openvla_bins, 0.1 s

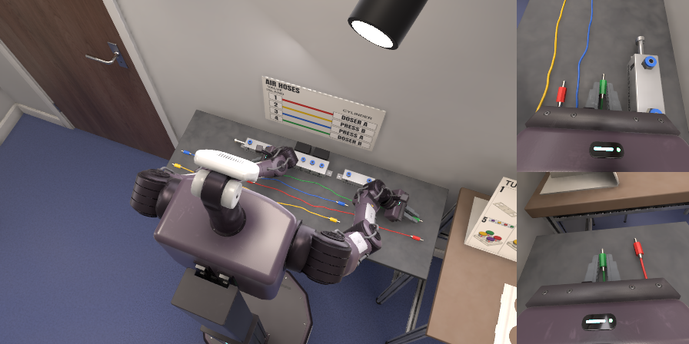R 579 170 1679, 80 50 34, -38 85 -37, 13. L -18 -33 1813, -59 9 80, 37 -85 37, 12. Base. Camera 1642, -6 -42 -90

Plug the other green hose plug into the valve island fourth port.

125 126 126 132 128 126 0 132 128 125 132 130 128 0 128 128 128
